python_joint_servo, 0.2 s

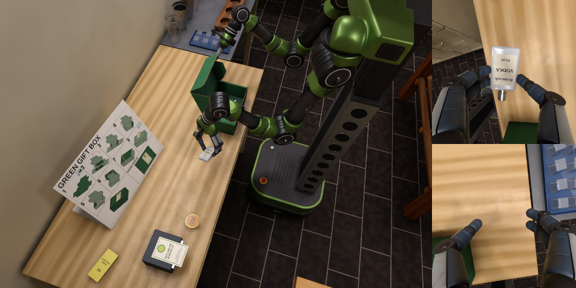R joints -7 12 116 34 -100 106, 570 -113 992, 35 -7 -93, -3 -100 6, 75, tips 0 -47 145, 12 45 147, -12 46 147. L joints 25 7 125 5 -108 132, 426 439 990, -22 37 -90, 91 -27 -33, 41, tips 0 29 145, 12 -29 147, -12 -29 147. Torso joints 638. Base. Camera 228 1054 2089, 14 -50 -85, -95 -31 3
right.servo_j([-0.127, 0.216, 2.027, 0.590, -1.753, 1.845])
right.gripper.move(0.075)
right.move_thumb(0.000, -0.047, 0.145)
right.move_index(0.012, 0.045, 0.147)
right.move_middle(-0.012, 0.046, 0.147)
left.servo_j([0.439, 0.129, 2.185, 0.080, -1.877, 2.308])
left.gripper.move(0.041)
left.move_thumb(0.000, 0.029, 0.145)
left.move_index(0.012, -0.029, 0.147)
left.move_middle(-0.012, -0.029, 0.147)
torso.move(0.638)
base.move(0.000, 0.000, 0.000)

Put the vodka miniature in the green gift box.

right.servo_j([-0.126, 0.215, 2.027, 0.591, -1.753, 1.845])
right.move_middle(-0.012, 0.045, 0.147)
left.servo_j([0.252, 0.060, 2.330, -0.004, -1.909, 2.446])
left.gripper.move(0.026)
left.move_thumb(0.000, 0.013, 0.141)
left.move_index(0.012, -0.016, 0.144)
left.move_middle(-0.012, -0.016, 0.144)
